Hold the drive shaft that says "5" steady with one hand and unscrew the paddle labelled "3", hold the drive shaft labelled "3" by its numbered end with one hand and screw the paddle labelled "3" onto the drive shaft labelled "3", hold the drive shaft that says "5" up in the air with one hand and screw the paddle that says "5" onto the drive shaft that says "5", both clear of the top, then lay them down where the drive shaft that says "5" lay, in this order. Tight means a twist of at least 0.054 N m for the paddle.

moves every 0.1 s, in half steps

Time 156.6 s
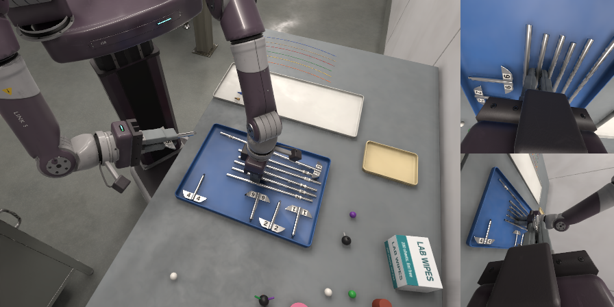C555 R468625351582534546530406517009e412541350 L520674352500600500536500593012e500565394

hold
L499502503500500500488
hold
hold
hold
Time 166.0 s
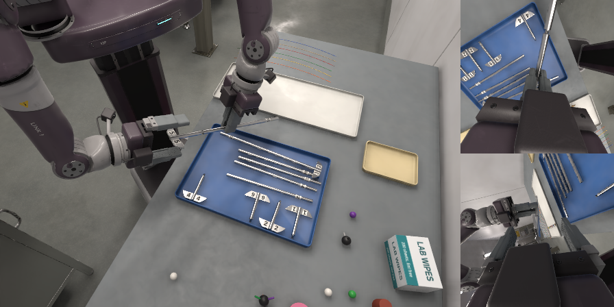C555 R472627353582533548471594485093e418541343 L500637368471594483450500586009e498525409

R498486519496502497500
R500474531
R502462544
R506448546499500498500
R511434544496498497500
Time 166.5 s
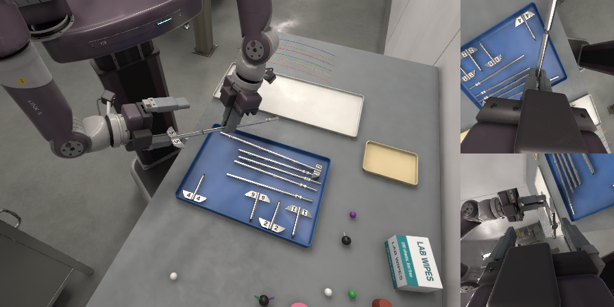C555 R473621360582533546472594483093e419533348 L500637368471594483450500586009e498525409

R525432526495496496500
R539436498495496496500
R545458470495496496500
R546486449494498497500
R534520444494498497500
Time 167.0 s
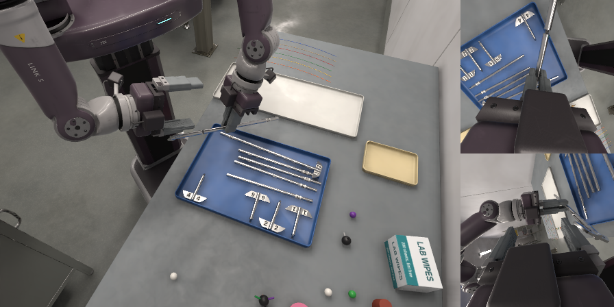C555 R483608358582533546475594478093e422524354 L500637368471594483450500586009e498525409

R517550455495498496500
R492566480495498496500
R471568508494500497500
R458554536492500497500
R454528560492498497500
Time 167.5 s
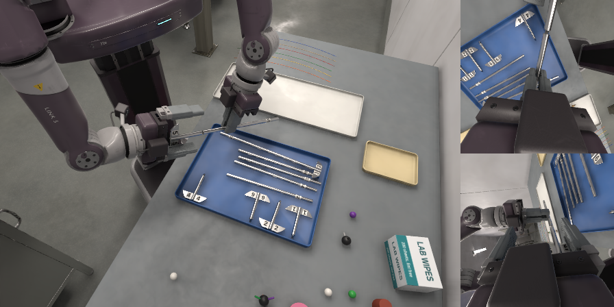C555 R480622355582532547479594473093e423537347 L500637368471594483450500587009e498525409

R464494570494498497500
R479460565494498497500
R499438546
R520430517496496497500
R536438486495496496500
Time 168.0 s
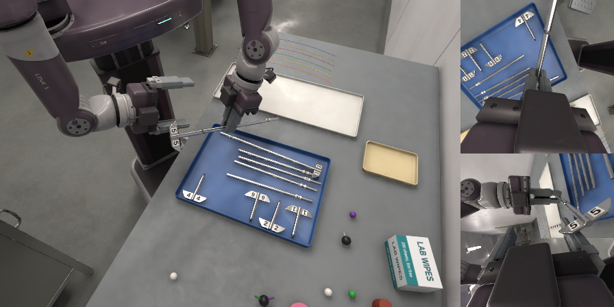C555 R477613367583533546481593467093e422526354 L500637368471594483450500586009e498525409

R541460456494496497500
R535492441494498497500
R522526442495498496500
R503552458495498496500
R482568482494498497500
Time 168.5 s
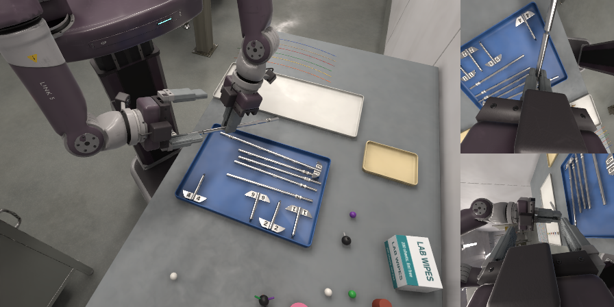C555 R485612355582532547485592463093e424531351 L500637368471594483450500586009e498525409

R464566514494500497500
R453550545494500497500
R457518565494498497500
R467484571494498497500
R486454559495498498500
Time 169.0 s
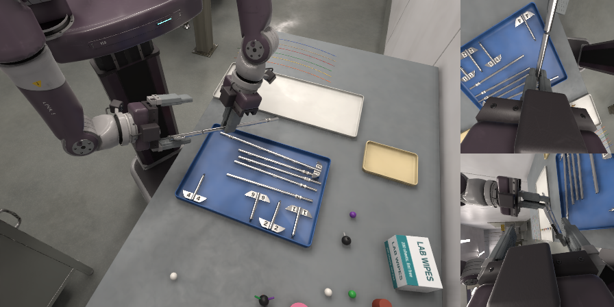C555 R475622365583532546489590457093e421536349 L499637368471594483450500587009e498525409

R506434537495498498500
R524432508494496497500
R537442476494496497500
R539470453495496496500
R532504440495496496500
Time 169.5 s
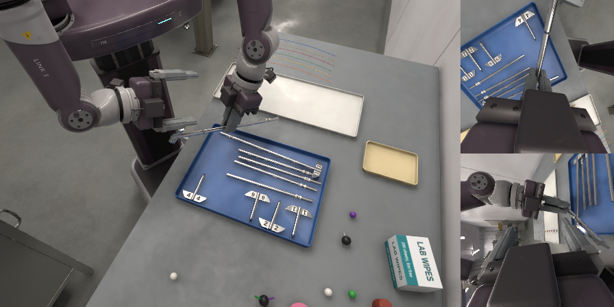C555 R480609366582533546492587452093e422524356 L500637368471594483450500586009e498525409

R516536444495498496500
R498558461494500497500
R478568491494500497500
R460564523494498497500
R454540551494498497500
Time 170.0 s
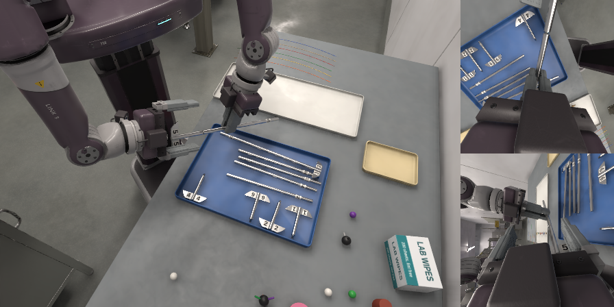C555 R479623358582532547497585448093e423538348 L500637368471594483450500587009e498525409

R458508567494498497500
R472476568495498498500
R491448556495498498500
R511434530495498498500
R529434499494496497500
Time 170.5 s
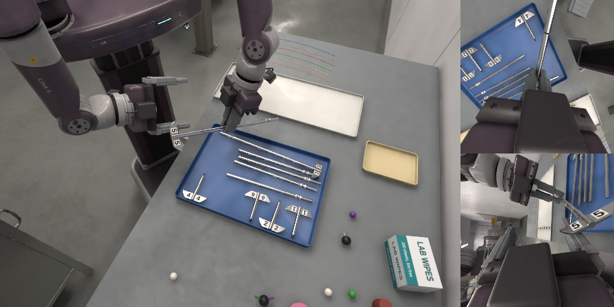C555 R475616371583533546499582443093e421529354 L500637368471594483450500586009e498525409

R538452469495496496500
R538478447495496496500
R527512439494498497500
R511544447494498497500
R492562471494498497500
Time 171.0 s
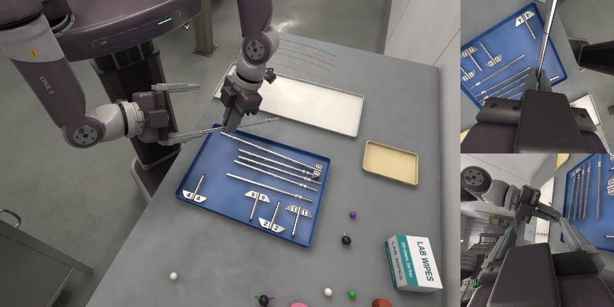C555 R482613360582533547503579439093e423530352 L500637368471594483450500586009e498525409

R472570499494498497500
R459558530494500497500
R455534557494500497500
R461500568494498497500
R476468567495498498500
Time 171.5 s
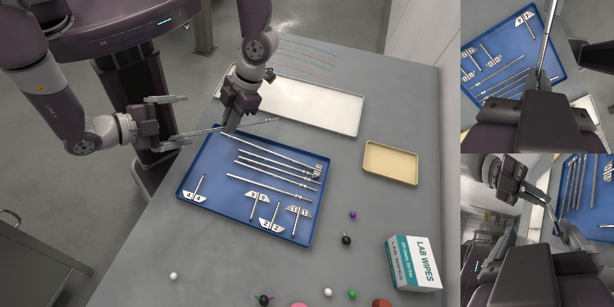C555 R473626367583532546507576435093e421538349 L499637368471594483450500587009e498525409

R496444549495498498500
R517432520494496497500
R522442504
R512468498
hold
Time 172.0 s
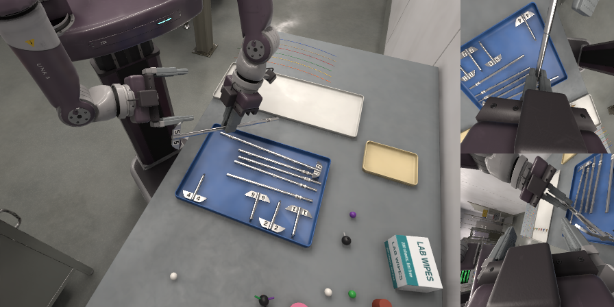C555 R476613373582533546509573432093e421526356 L500637368471594483450500586009e498525409

R498498501
hold
R508494489499500498500
R526486464496498497500
R533496447494498497500
